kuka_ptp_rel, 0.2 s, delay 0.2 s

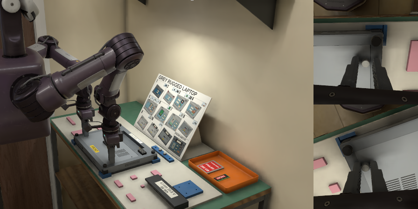R joints 121 15 -134 123 -45 8 -160, 356 -74 844, 0 0 -100, 17 99 0, 15. L joints 96 58 -110 132 -77 -8 161, 334 207 844, 0 0 -100, 3 100 0, 23. Torso joints 684. Base. Camera -70 -1274 1564, 43 83 -36, 89 -46 1

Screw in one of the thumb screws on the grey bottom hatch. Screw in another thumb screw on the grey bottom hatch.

R: PTP_REL {A1 0.00, A2 0.03, A3 -0.04, A4 -0.05, A5 0.01, A6 0.11, A7 -0.32}
R: GRIP(7.1)
L: PTP_REL {A1 -0.15, A2 0.06, A3 -0.02, A4 -0.11, A5 0.11, A6 -0.05, A7 0.06}
L: GRIP(7.2)
